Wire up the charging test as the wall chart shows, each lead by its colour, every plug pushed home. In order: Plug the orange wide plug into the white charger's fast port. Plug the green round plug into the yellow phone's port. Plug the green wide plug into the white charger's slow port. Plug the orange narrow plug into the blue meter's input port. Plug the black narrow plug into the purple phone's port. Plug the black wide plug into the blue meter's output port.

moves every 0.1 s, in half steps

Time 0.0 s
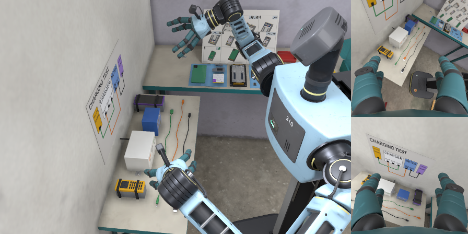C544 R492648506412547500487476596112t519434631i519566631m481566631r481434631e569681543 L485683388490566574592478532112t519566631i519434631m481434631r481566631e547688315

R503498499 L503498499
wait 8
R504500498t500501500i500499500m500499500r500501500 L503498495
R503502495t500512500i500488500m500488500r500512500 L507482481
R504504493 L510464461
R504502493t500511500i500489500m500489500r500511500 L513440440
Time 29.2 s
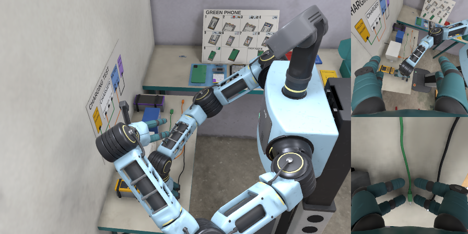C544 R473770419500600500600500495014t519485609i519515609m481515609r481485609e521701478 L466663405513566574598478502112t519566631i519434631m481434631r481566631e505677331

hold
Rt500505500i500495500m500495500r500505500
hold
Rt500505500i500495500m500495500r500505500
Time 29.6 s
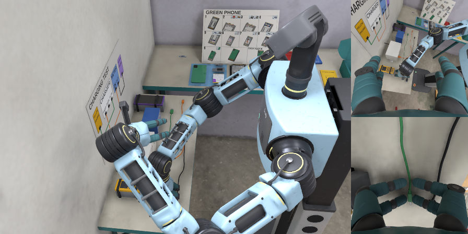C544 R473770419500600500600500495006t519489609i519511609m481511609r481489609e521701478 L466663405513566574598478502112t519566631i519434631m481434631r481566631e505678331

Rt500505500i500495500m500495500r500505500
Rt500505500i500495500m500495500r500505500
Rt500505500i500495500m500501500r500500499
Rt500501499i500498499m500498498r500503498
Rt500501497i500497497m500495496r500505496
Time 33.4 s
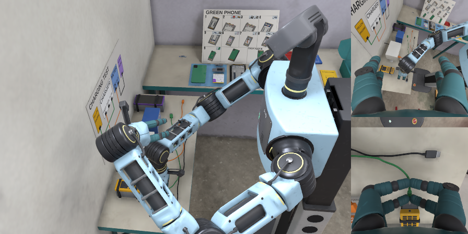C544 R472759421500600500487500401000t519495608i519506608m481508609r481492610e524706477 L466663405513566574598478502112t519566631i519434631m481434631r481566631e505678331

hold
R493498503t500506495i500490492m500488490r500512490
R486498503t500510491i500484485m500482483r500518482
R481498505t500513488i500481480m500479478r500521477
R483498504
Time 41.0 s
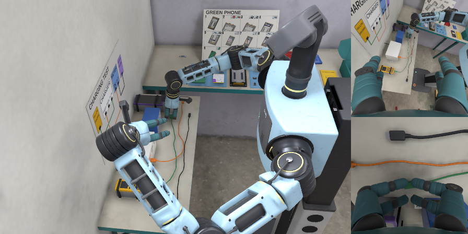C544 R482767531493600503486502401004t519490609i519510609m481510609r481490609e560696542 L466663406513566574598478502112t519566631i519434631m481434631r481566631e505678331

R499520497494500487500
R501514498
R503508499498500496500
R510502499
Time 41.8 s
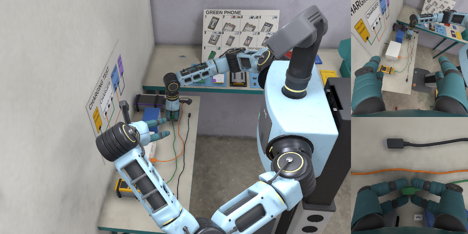C544 R485771530500600500486500401004t519490609i519510609m481510609r481490609e559697541 L466663406513566574598478502112t519566631i519434631m481434631r481566631e505678331

R526498495
R517498496
hold
hold
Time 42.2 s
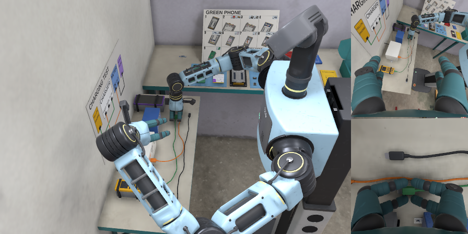C544 R488771530500600500486500401004t519490609i519510609m481510609r481490609e562696542 L466663406513566574598478502112t519566631i519434631m481434631r481566631e505678331

hold
hold
R505486496503510502500t500491500i500509500m500509500r500491500
R506474494503522507500
R510468492504536509500
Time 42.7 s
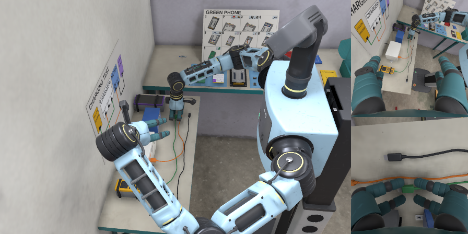C544 R489768529498600501478501402018t519483609i519517609m481516609r481484609e563695543 L466663406513566574598478502112t519566631i519434631m481434631r481566631e505678331

R511472490503548514500i500503500
R510478487504554517500
R508484486502556515500
R507486488501556517500
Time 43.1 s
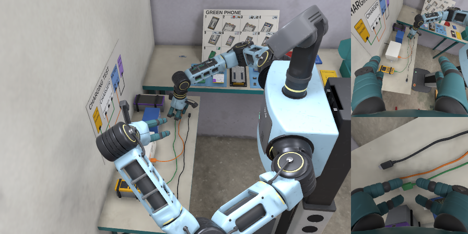C544 R490765528489599506449499414021t519481609i519518609m481519609r481481609e567692545 L466663406513566574598478502112t519566631i519434631m481434631r481566631e505678331

R507490488498556518500
R507490488497556520500
R506490490497556520500
R506492490497554520500
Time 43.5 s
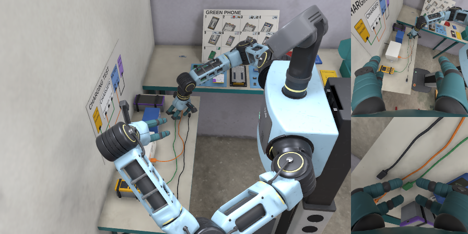C544 R491763526481598510423491436021t519481609i519518609m481519609r481481609e571691546 L466663406513566574598478502112t519566631i519434631m481434631r481566631e505678331

R505492491496554521500e514492504
R504492490494554522500e514492504
R504494490492554521500e510492504
R505494491491554523500e512496503
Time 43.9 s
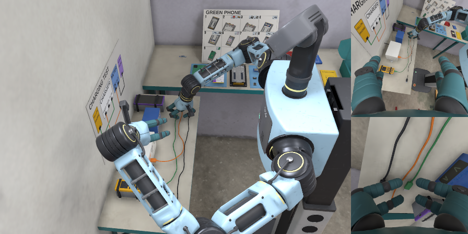C544 R491762524472595514409479465021t519481609i519518609m481519609r481481609e574690547 L466663406513566574598478502112t519566631i519434631m481434631r481566631e505678331

R504494493491552523500
R503492495491548523500
R503492495490540520500
R504494498493532515500
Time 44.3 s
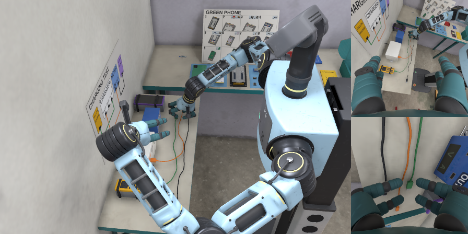C544 R491761524465592518406465493021t519481609i519518609m481519609r481481609e576689547 L466663406513566574598478502112t519566631i519434631m481434631r481566631e505678331

R504496498495524511500
hold
R501498498498506503500
hold
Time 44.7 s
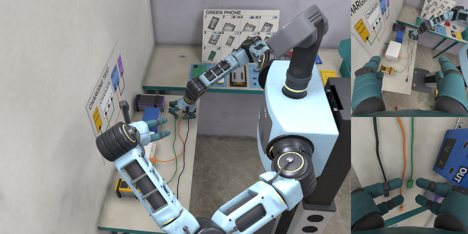C544 R491760524463591519408462501021t519481609i519518609m481519609r481481609e577689547 L466663406513566574598478502112t519566631i519434631m481434631r481566631e505678331

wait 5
R502498497
hold
hold
hold
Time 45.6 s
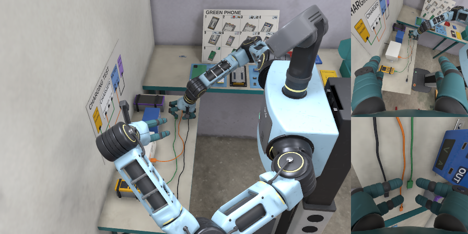C544 R491760523463591519408462501021t519481609i519518609m481519609r481481609e577689547 L466663406513566574598478502112t519566631i519434631m481434631r481566631e505678331

R499502502497502493500
R495506504492502486500
R489512507487504475500
R487516506481506470500
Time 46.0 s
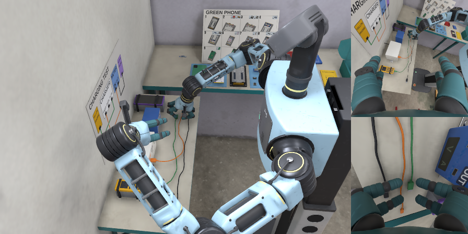C544 R490762524472595515404471504021t519481609i519518609m481519609r481481609e574691546 L466663406513566574598478502112t519566631i519434631m481434631r481566631e505678331

R484520507479506466500
R484522507479506466500
R485524505482506468500
R488526504486506473500
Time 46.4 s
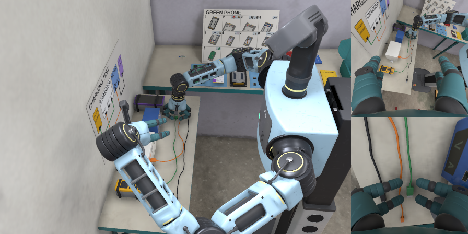C544 R487766525493600503401492511021t519481609i519518609m481519609r481481609e566698542 L466663406513566574598478502112t519566631i519434631m481434631r481566631e505678331

R493524503491504480500
R497520501496502488500
R500514500
R503508499
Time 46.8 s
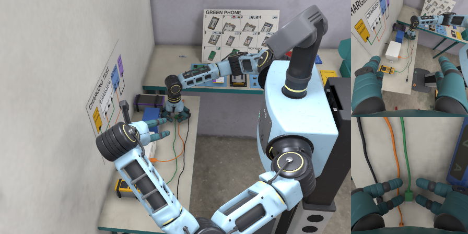C544 R487770525500600500401500512021t519481609i519518609m481519609r481481609e561701539 L466663406513566574598478502112t519566631i519434631m481434631r481566631e505678331

R503504499500500500500
hold
hold
Rt500505500i500495500m500495500r500505500
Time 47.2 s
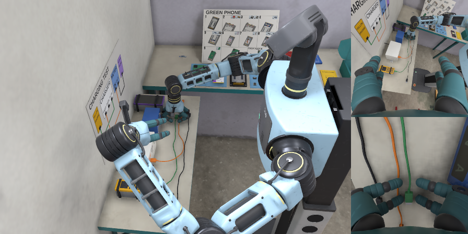C544 R487771525500600500401500512021t519481609i519518609m481519609r481481609e561701539 L466663406513566574598478502112t519566631i519434631m481434631r481566631e505678331

hold
Rt500505500i500495500m500495500
Rt500505500i500495500m500495500r500505500
Rt500505500i500495500m500495500r500505500
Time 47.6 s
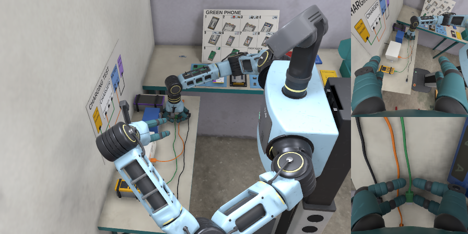C544 R487771525500600500401500512008t519488609i519512609m481513609r481486609e561701539 L466663406513566574598478502112t519566631i519434631m481434631r481566631e505678331

Rt500505500i500495500m500501500r500499500
Rt500505500i500495500m500501500r500499500
Rt500505500i500495500
Rt500501500i500499500m500499499r500501499
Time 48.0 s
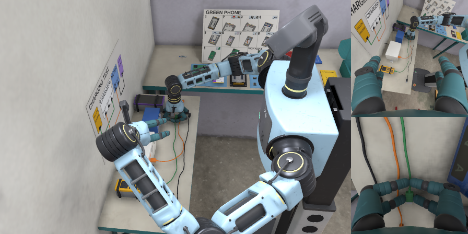C544 R487770525500600500401500512000t519493609i519507609m481514609r481486609e561701539 L466663406513566574598478502112t519566631i519434631m481434631r481566631e505678331

Rt500501498i500497497m500495497r500505497
hold
Rt500502498i500496497m500494497r500506497
Rm500495498r500505498
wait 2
Rt500502499i500496498m500495498r500505498
R501494498499498502500t500503498i500496497m500495497
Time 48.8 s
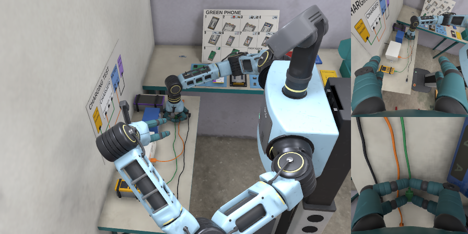C544 R487770525500600500401500512000t519494608i519506608m481511608r481489608e561701539 L466663406513566574598478502112t519566631i519434631m481434631r481566631e505678331

R502480497501492503500i500495497m500494497r500506497
R504462493501484506500i500495496m500493496
R507446488505476510500t500504498i500494496r500507496
R509438482508468517500m500492495r500508495
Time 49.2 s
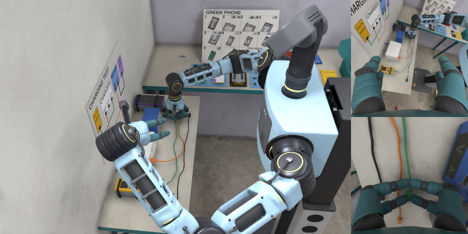C544 R487765525497600501400497504000t519494608i519505608m481511608r481489609e563699541 L466663406513566574598478502112t519566631i519434631m481434631r481566631e505678331

R510436476512460522500t500504497i500493495m500492494r500509494
R511440471516456524500t500504497m500491494
R508446468518454525500t500505497i500492494r500510493
R508452465519454523500t500505497m500491493
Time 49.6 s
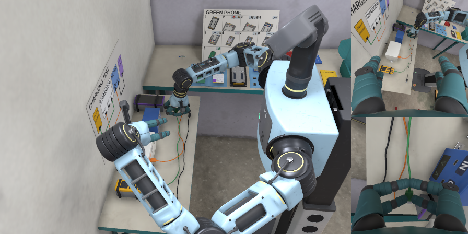C544 R488754520482598508404484478000t519494608i519505608m481511608r481489609e569692545 L466663406513566574598478502112t519566631i519434631m481434631r481566631e505678331

R507456462518454520500
R506462457519452519500t500504497i500493494r500509493
R504468451518450516500m500491494
R505476447519448512500
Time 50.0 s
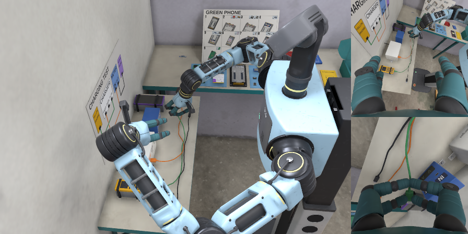C544 R488748513467594512417477449000t519494608i519505608m481511608r481489609e571689547 L466663406513566574598478502112t519566631i519434631m481434631r481566631e505678331

R501480442516448508500
R499486436517448503500i500493495
R500492432514446500500
R498498428514446497500
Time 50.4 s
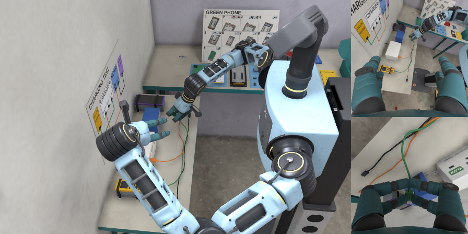C544 R488745503461592510438482424000t519494608i519505608m481511609r481489609e569691546 L466663406513566574598478502112t519566631i519434631m481434631r481566631e505678331

R496504427511446493500
R491512426510448487500
R489520427509450482500
R484528431507456474500
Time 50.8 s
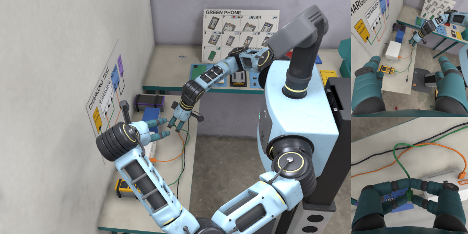C544 R486747490465594504465491407000t519494608i519505608m481511609r481489609e561698541 L466663406513566574598478502112t519566631i519434631m481434631r481566631e505678331

R482538437504464463500
R480542448503472457500
R480542457500480458500
R477536469498486466500
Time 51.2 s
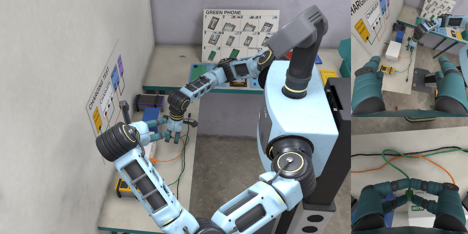C544 R483754480488599501482499402000t519494608i519505608m481511609r481489609e547704530 L466663406513566574598478502112t519566631i519434631m481434631r481566631e505678331

R473530479499490476500
R477520488500494486500
hold
hold
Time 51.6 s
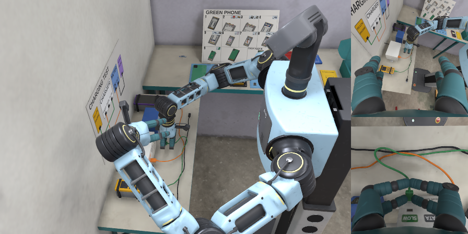C544 R479759477500600500486500401000t519494608i519505608m481511609r481489609e540705523 L466663406513566574598478502112t519566631i519434631m481434631r481566631e505678331

R502498501500500500500
hold
hold
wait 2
R492500502t500505496i500491493m500489492r500511492
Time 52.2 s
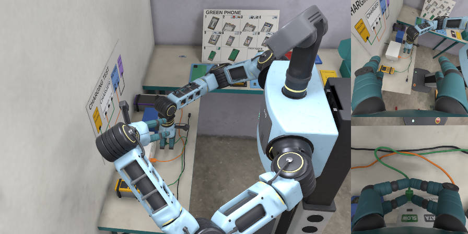C544 R479759477500600500486500401000t519494608i519505608m481511609r481489609e540705523 L466663406513566574598478502112t519566631i519434631m481434631r481566631e505678331

R482500503t500510491i500485485m500483484r500517484
R479500503t500512489i500482481m500480480r500521480
R482498503t500512489i500482481m500480479r500521479
R487498502
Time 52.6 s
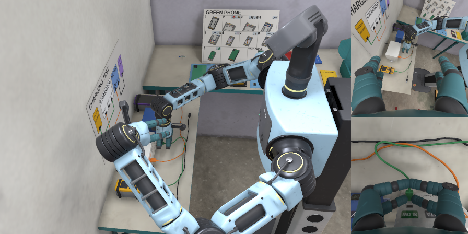C544 R475759478500600500486500401000t519495607i519504607m481511609r481489609e538704522 L466663406513566574598478502112t519566631i519434631m481434631r481566631e505678331

R490498501
R492498502
R492498502
R492500502
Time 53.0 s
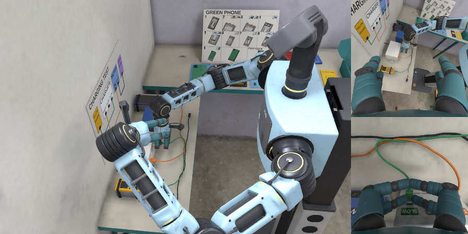C544 R473759478500600500486500401000t519495607i519504607m481511609r481489609e537704521 L466663406513566574598478502112t519566631i519434631m481434631r481566631e505678331

R492500502
R492500502
R490500501
R487500502
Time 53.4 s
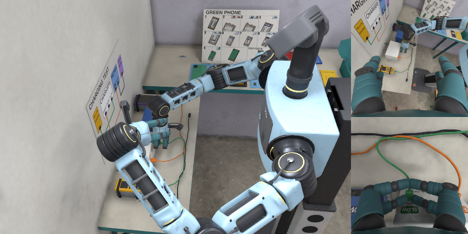C544 R472759478500600500486500401000t519495607i519504607m481511609r481489609e536704520 L467663406513566574598478502112t519566631i519434631m481434631r481566631e505678331

R487500502
R485500502
R485500502
hold
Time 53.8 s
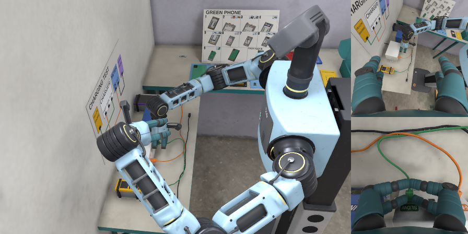C544 R471758478500600500486500401000t519495607i519504607m481511609r481489609e535704519 L467663406513566574598478502112t519566631i519434631m481434631r481566631e505678331

hold
hold
hold
R494500501
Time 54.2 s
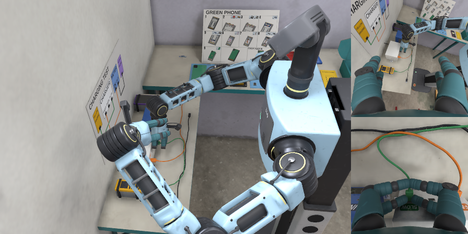C544 R471758478500600500486500401000t519495607i519504607m481511609r481489609e535704519 L467663406513566574598478502112t519566631i519434631m481434631r481566631e505678331

R500500500
R504500500
R507500500
hold
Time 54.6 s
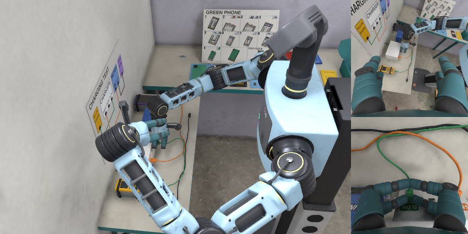C544 R471758478500600500486500401000t519495607i519504607m481511609r481489609e536704520 L466663406513566574598478502112t519566631i519434631m481434631r481566631e505678331

R507500500
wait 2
Rt500511490i500483482
Rt500506494i500489489m500485486r500516486
Rt500496500i500502498m500497495r500504495
Rt500488502i500512502m500506500r500494500
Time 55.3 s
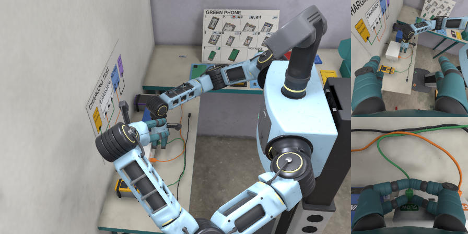C544 R471758478500600500486500401000t519494606i519505607m481511609r481489609e536704520 L466663406513566574598478502112t519566631i519434631m481434631r481566631e505678331

Rt500488502i500513502m500508500r500493500
Ri500511503m500509502r500491502
Rt500496501m500505501r500496501
Rm500501501
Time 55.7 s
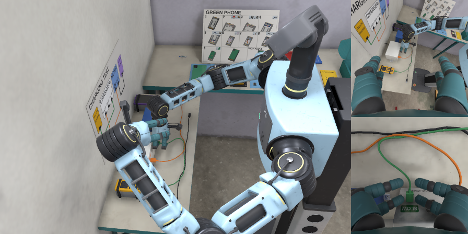C544 R472759478500600500486500401018t519482609i519517609m481519609r481482609e536704520 L467663406513566574598478502112t519566631i519434631m481434631r481566631e505678331

R503496502499500502500
R519478507500506507500
R538458519502514513500
R558454536502528523500
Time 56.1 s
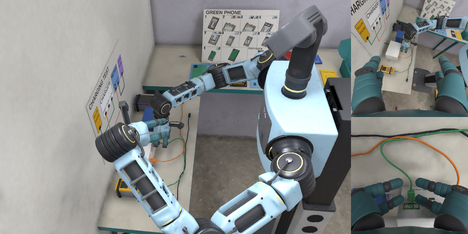C544 R474756479496600501483500401020t519482609i519518609m481518609r481482609e539704523 L466663405513566574598478502112t519566631i519434631m481434631r481566631e505678331

R568462554502538532500
R569476566500546538500
R565486573497550538500
R558492581494554536500e607452571
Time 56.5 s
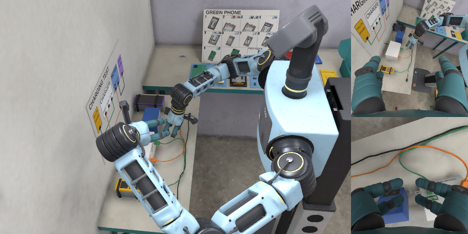C544 R485750490476597504459494409020t519482609i519518609m481518609r481482609e556701537 L466663406513566574598478502112t519566631i519434631m481434631r481566631e505678331

R550494587493556531500e596438562
R539494592492558524500
R530496596491560518500
R520500601490562513500
